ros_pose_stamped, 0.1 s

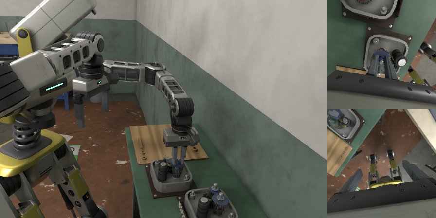R 289 -37 288, 0 0 -100, 0 -100 0, 110. L 513 131 88, 0 -1 -100, -82 -57 1, 18. Base. Camera 719 -609 621, -32 86 -40, 93 37 5
right_pose: {position: {x: 0.2892, y: -0.0375, z: 0.2881}, orientation: {x: -1.000, y: 0.000, z: 0.000, w: 0.001}}
right_gripper: {position: 0.1100}
left_pose: {position: {x: 0.5125, y: 0.1314, z: 0.0880}, orientation: {x: 0.886, y: -0.464, z: 0.000, w: 0.004}}
left_gripper: {position: 0.0176}
base: {forward: 0.0000, left: 0.0000, turn_left: 0.000}

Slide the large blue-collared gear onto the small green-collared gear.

right_pose: {position: {x: 0.2891, y: -0.0375, z: 0.2882}, orientation: {x: -1.000, y: 0.000, z: 0.000, w: 0.001}}
left_pose: {position: {x: 0.5125, y: 0.1314, z: 0.0854}, orientation: {x: 0.886, y: -0.464, z: 0.000, w: 0.003}}
left_gripper: {position: 0.0000}
